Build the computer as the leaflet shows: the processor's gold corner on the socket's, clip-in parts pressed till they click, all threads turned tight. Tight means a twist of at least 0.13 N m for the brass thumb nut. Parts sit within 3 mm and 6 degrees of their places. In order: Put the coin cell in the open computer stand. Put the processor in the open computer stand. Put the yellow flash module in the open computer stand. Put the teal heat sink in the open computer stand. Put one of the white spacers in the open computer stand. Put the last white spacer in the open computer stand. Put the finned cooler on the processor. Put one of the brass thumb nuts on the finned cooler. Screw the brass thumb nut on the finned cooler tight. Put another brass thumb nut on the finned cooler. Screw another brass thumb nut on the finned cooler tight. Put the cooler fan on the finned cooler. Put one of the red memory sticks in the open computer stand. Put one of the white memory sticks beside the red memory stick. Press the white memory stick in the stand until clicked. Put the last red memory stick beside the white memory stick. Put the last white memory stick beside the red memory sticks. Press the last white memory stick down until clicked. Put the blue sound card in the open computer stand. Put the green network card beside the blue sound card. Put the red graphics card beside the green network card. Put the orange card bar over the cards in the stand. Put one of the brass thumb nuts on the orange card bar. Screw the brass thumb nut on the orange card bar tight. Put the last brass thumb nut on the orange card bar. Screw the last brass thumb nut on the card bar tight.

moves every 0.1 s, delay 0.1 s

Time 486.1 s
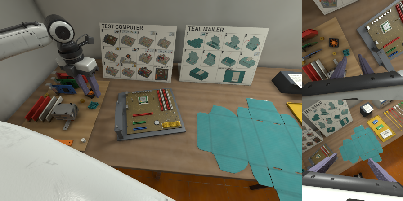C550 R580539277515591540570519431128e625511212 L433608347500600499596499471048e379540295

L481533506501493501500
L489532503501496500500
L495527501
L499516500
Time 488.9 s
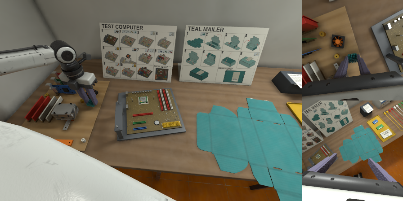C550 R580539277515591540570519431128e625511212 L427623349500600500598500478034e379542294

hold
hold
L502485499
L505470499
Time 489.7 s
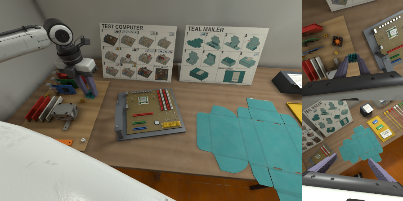C550 R580539277515591540570518431128e625511212 L436605348500600501598500481034e381541297

L537483493499496500500e517501521
L540488494500496500500e521502523
L543492493500495500500
L547495492500495500500
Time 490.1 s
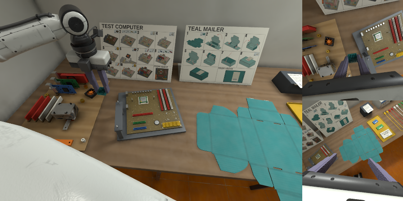C550 R580538277515591540570518431128e625511212 L451599345500600500599500487034e387542304

L551497491500495500500
L555498490500495499500
L556500490500494499500
L556500491500494500500e545503523
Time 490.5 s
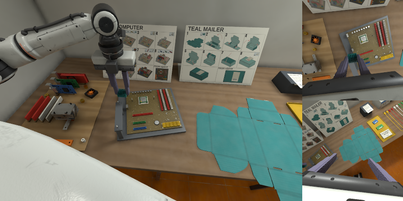C550 R580539277515591540570518431128e625511212 L474598341500600500600500495034e402545315

L555501491500494500500
L553503491500495499500
L548506491500495499500
L543508492501495499500
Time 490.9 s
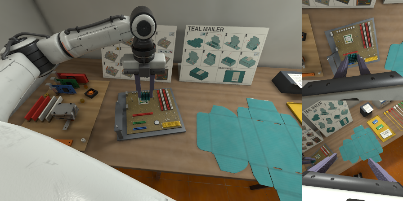C550 R580538277515591540570518431128e625511212 L499599336499600500600501504034e427547325

L539510493501496499500
L535513494500497499500
L532518494500497499500
L530523495500497500500
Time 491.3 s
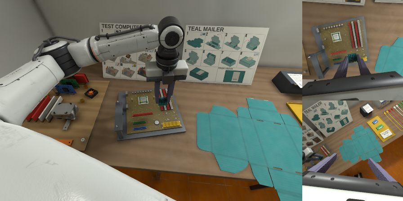C550 R580538277515591540570518431128e625511212 L514604333499600500600501509034e439550326

L524528496500497500500
L518532497e514510497
L510531499501499499500e506510497
L504527500
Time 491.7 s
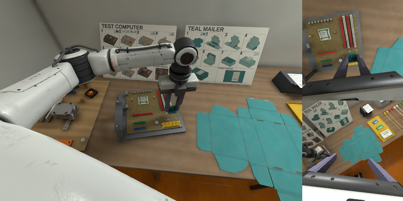C550 R580538277515591540570518431128e625511212 L523617332499600500599501513034e449554325

L501516500
L500505500
hold
hold
L499504500
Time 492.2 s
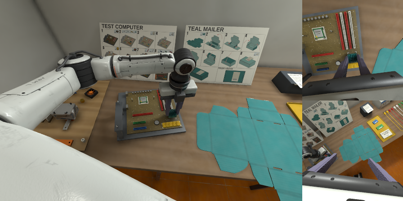C550 R580538277515591540570519431128e625511212 L524623332500600500599500513034e449558324

L499509500
L500511501
L500509500
L500505500
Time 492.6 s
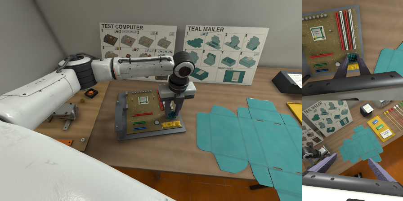C550 R580538277515591540570519431128e625511212 L524626332500600500599500513034e449559323

hold
hold
L500504500
L500507500
L500510500
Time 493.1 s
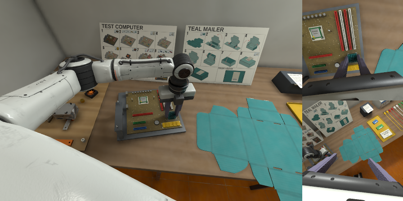C550 R580538277515591540570519431128e625511212 L524627332500600500599500513034e449560323

L500513500
L500516500
L499519500
hold
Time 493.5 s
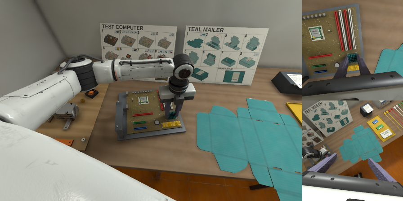C549 R580538277515591540570519431128e626511212 L524627332500600501599500513034e450560324

hold
L500513500
L500508500
L500503500
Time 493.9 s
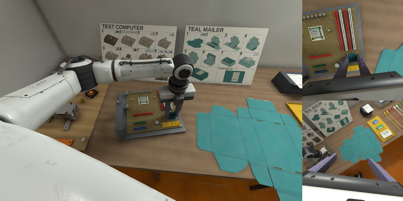C550 R580539277515591540570519431128e626511212 L524627332500600500599500513034e449560323

L500498500
L500497500500500500500
hold
hold
L500497500500500500510
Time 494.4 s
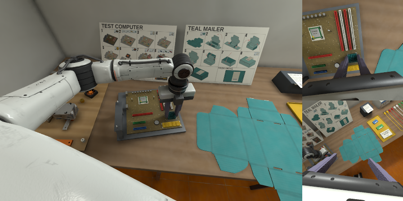C550 R580538277515591540570519431128e625511212 L523627332500600500599500513034e449560323

L500497500500500500507
hold
hold
hold
hold
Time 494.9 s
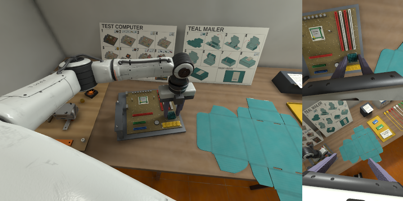C550 R580538277515591540570519431128e625511212 L524626332500600500599500513044e449560323

L497494501500503500500
L492482504500510500500
L486478510500518500513
L480484515499526500500
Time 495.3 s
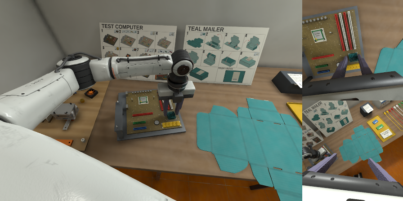C550 R580538277515591540570519431128e625511212 L521621333500600501600500503041e446556324

L477492517499531500500
L476496517500533501500e480489502
L474498518501535501500
L472499520500538500500
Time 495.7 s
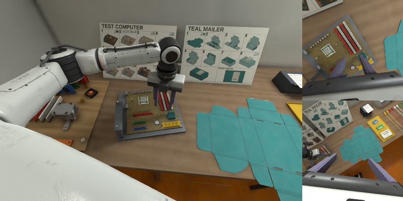C550 R580538277515591540570519431128e625511212 L512618341500600500591500458054e437552325

L471501520500538500500
L473501520500536500500
L476501517500533501500
L479502515500529501500
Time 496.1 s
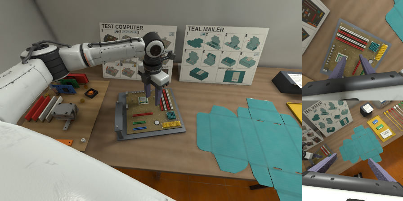C550 R580539277515591540570519431128e625511212 L501618348501600500560500420054e429551325

L481506514500527500500
L480513514500527500500
L484513511501521500500
L493507506501510500500e497498500
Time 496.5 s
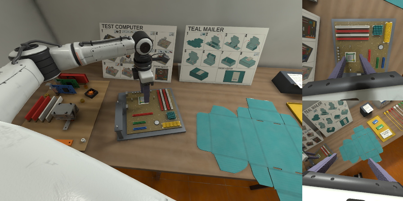C550 R580539277515591540570519431128e625511212 L491622355500600499518499402054e423551323

hold
hold
hold
L500505498
